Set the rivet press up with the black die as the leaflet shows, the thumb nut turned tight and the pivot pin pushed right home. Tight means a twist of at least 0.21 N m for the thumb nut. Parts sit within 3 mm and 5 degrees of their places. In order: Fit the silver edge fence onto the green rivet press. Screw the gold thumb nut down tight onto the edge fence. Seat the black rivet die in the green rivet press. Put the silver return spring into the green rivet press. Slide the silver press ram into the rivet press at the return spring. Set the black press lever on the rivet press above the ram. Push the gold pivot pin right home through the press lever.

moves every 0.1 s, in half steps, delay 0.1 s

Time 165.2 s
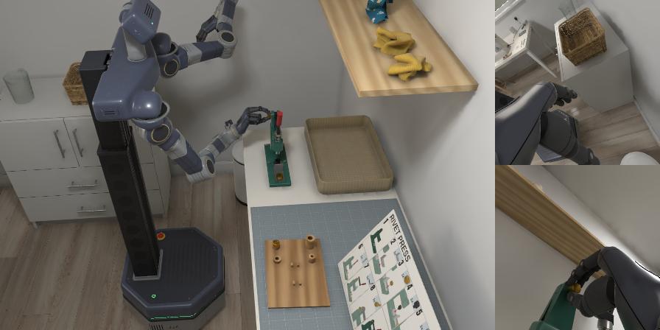C541 R513787658600496504496400500010t514532624i524555625m506559626r490543556l478541551e447794582 L449767792505599513597493521096t515512623i521394624m504394625r487393622l472396602e470734715

Rt500497500i500503500m500503500
Rt500497500i500504500m500504500
Rt500491500i501512500m500511500r500498504l500499503
Rt501493500i500513500
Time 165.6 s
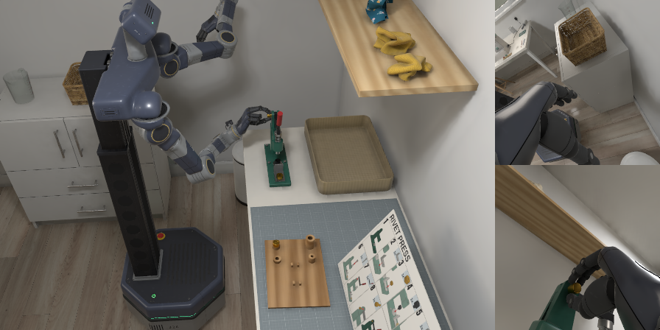C541 R514787658600496504496400500021t514527624i524561625m506565626r490543556l478541551e447794582 L449767792505599513597493521096t515512623i521394624m504394625r487393622l472396602e470734715

Rt501494500r500498507l501498506
Rr500500504l500499504
R496498498t500500501r500500504l500500502
R488498497l500500502
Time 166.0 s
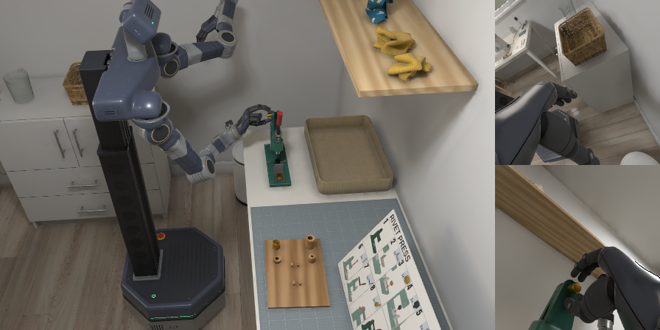C541 R513787658600496504496400500035t515521624i524571625m506572626r490541563l478540557e447794582 L449767792505599513597493521096t515512623i521394624m504394625r487393622l472396602e470734715

R476498497t500501500r500500502l501499502
R464498496l501499502
R454498495r500499501
R451488489r500499501l500500501
